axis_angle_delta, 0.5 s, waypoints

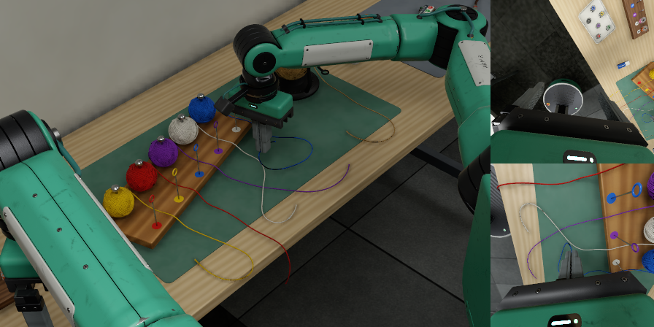R 424 -563 869, -1 0 -100, 85 -53 -1, 1. L 649 -17 1110, 0 0 -100, 0 -100 0, 110. Camera 395 514 1763, 4 -75 -66, -100 -1 -5

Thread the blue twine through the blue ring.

right position: 3.8 0.5 2.0; rotation: -0.01 0.00 -1.00 44.6; gripper: 0.3
left position: 0.0 0.0 0.0; rotation: -0.76 -0.65 -0.02 0.1
